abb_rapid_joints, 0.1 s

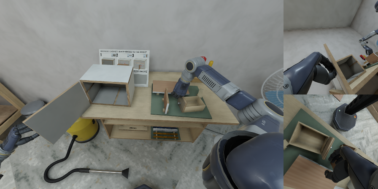R joints 67 80 -76 78 78 -88 -144, 538 -445 128, 69 -25 -68, -56 41 -72, 34, tips 15 23 124, 21 71 125, 4 72 125, -12 72 122, -27 74 109. L joints 56 66 -118 25 30 104 59, 536 338 114, 41 -86 -29, -13 26 -96, 7, tips 20 -36 123, 20 -55 125, 4 -59 127, -12 -50 122, -28 -52 109. Torso joints 581. Base. Head -20 43. Camera 110 -28 598, 69 -25 -68, -34 -94 0
T_ROB_R: MoveAbsJ [67.1,79.5,-76.3,77.8,77.6,-88.3,-143.7], vmax, fine, tool0;
T_ROB_R: g_MoveTo 33.8;
T_ROB_R: Set_thumb [14.9,22.6,124.2];
T_ROB_R: Set_index [20.9,71.4,125.4];
T_ROB_R: Set_middle [4.3,71.6,125.3];
T_ROB_R: Set_ring [-12.4,72.0,121.6];
T_ROB_R: Set_little [-27.3,74.3,109.3];
T_ROB_L: MoveAbsJ [55.6,65.8,-117.6,24.7,29.8,103.7,59.4], vmax, fine, tool0;
T_ROB_L: g_MoveTo 6.7;
T_ROB_L: Set_thumb [20.1,-35.5,123.4];
T_ROB_L: Set_index [20.4,-55.2,125.0];
T_ROB_L: Set_middle [4.2,-59.2,127.0];
T_ROB_L: Set_ring [-12.4,-50.5,121.8];
T_ROB_L: Set_little [-28.1,-52.3,109.2];
Set_torso [580.9];
Set_base [0.0,0.0,0.0];
Set_head [-20.0,42.9];

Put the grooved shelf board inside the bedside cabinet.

T_ROB_R: MoveAbsJ [60.8,80.9,-79.2,69.5,76.0,-89.8,-147.7], vmax, fine, tool0;
T_ROB_R: g_MoveTo 33.6;
T_ROB_R: Set_thumb [15.1,22.7,124.8];
T_ROB_R: Set_index [21.7,71.5,125.4];
T_ROB_R: Set_middle [4.5,72.1,125.4];
T_ROB_R: Set_ring [-12.4,71.4,121.6];
T_ROB_R: Set_little [-27.3,74.2,109.3];
T_ROB_L: MoveAbsJ [55.2,65.7,-117.5,24.4,29.8,103.5,59.1], vmax, fine, tool0;
T_ROB_L: g_MoveTo 0.0;
T_ROB_L: Set_thumb [16.0,-45.4,120.3];
T_ROB_L: Set_index [20.2,-48.7,122.8];
T_ROB_L: Set_middle [4.6,-50.7,123.2];
T_ROB_L: Set_ring [-12.5,-50.4,121.8];
T_ROB_L: Set_little [-28.0,-52.2,109.2];
Set_base [-0.1,0.0,0.0];
